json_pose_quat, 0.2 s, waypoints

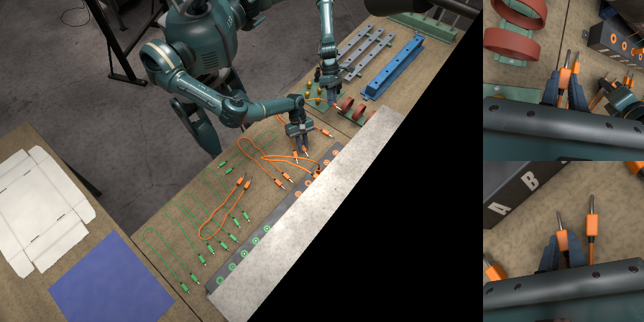R 507 42 15, 46 -22 -86, -43 -90 0, 15. L 491 252 98, 50 -37 -78, -2 -91 42, 15. Base. Camera 872 -577 1134, -40 31 -86, 72 68 -9
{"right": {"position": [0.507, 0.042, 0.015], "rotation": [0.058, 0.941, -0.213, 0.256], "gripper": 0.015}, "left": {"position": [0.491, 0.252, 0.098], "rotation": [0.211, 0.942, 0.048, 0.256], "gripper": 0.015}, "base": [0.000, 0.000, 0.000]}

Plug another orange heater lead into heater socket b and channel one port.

{"right": {"position": [0.506, 0.043, 0.019], "rotation": [0.055, 0.942, -0.213, 0.255], "gripper": 0.000}, "left": {"position": [0.492, 0.245, 0.097], "rotation": [0.200, 0.945, 0.041, 0.255], "gripper": 0.000}}
